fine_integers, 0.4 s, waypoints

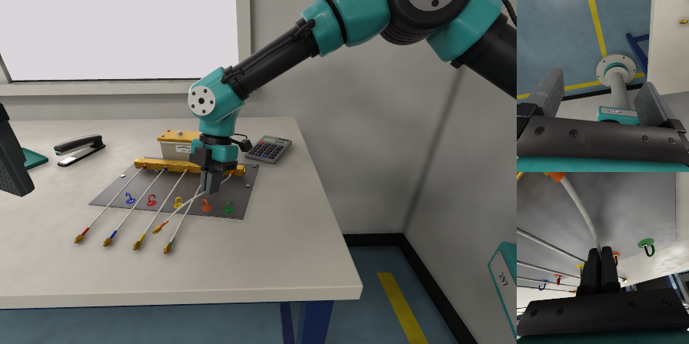R 759 -93 896, 4 32 -95, -99 15 1, 3. L 684 310 1146, 0 0 -100, 0 -100 0, 94. Camera 460 339 1243, 33 -79 -51, -92 -38 -1
75866,-9329,89581,-18768,21849,3257,338,68445,30970,114591,31409,-34,-7,9400

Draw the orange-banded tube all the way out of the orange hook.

73713,-9395,89731,-21356,19501,3806,0,68436,30961,114594,31411,-35,-7,9400
